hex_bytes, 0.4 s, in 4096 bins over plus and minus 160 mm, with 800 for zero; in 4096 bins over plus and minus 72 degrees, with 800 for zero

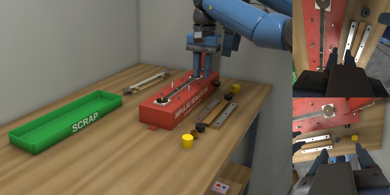R 280 255 990, -7 100 5, 53 0 85, 75. L 171 306 899, 0 100 0, 85 0 -53, 22. Camera 428, 0 40 92, 100 1 0

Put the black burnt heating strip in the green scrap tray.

80080080080080080034288E59B846800800800C49
